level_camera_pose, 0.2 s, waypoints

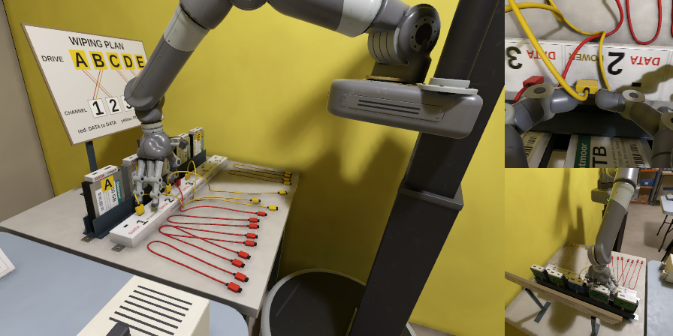R -249 382 719, 15 99 1, -29 5 -96, 16, tips 0 -22 159, 30 100 175, 0 17 160, -30 95 177. Base. Camera 454, 3 39 92, 100 -8 0
R438596430515599501471505404016t500500500i500500500m500500500r500500500 B500500500

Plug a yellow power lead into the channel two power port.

R438596430515599501471505404001t500513492m500480488
